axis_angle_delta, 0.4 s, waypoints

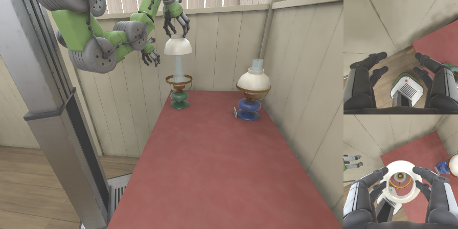R 487 166 1214, 35 30 -89, 66 -75 0, 51, tips 19 -34 147, 18 33 146, -18 39 147, -18 -39 147. L 380 436 1019, 32 24 -92, 60 -80 0, 59, tips 19 38 146, 18 -38 146, -18 -37 146, -18 38 146. Base. Camera 195 -755 1277, 21 85 -49, 96 -27 -5

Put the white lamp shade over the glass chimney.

right position: 0.6 1.4 -1.0; rotation: 0.50 -0.50 0.71 1.6; gripper: 5.2; thumb: 0.0 0.0 0.0; index: 0.0 0.0 0.0; middle: 0.0 -3.3 -0.9; ring: 0.0 3.4 -0.9
left position: -0.1 -0.1 0.0; rotation: -0.22 -0.97 0.06 0.1; gripper: 5.9; thumb: 0.0 0.0 0.0; index: 0.0 0.0 0.0; middle: 0.0 0.0 0.0; ring: 0.0 0.0 0.0
base: 0.0 0.0 0.0
